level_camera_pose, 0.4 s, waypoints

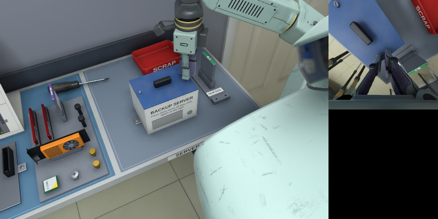R 42 476 533, 0 100 0, 27 0 96, 8. Camera 611, -3 77 64, 100 4 0
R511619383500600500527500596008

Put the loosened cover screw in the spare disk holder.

R515614383500600500558500581000
